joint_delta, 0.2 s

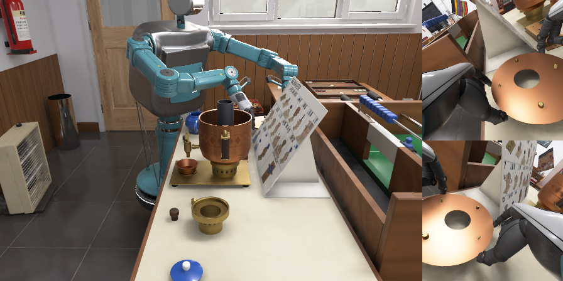R joints 87 16 -86 97 32 -91 114, 601 -24 45, 13 22 -97, 87 -49 1, 45, tips 13 5 124, 14 88 125, 6 44 69. L joints 86 31 -74 72 79 -50 12, 675 114 44, -11 -22 -97, -88 48 -1, 45, tips 12 -7 125, 13 -90 125, 6 -44 69. Torso joints 154. Base. Camera 1427 -1041 529, -66 63 -40, 69 72 -1

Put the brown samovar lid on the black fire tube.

R512521506533514518469486t503504500i502496501m500500500 L516541471593448503623485t503496500i502505501m500500501 T499 B500500500
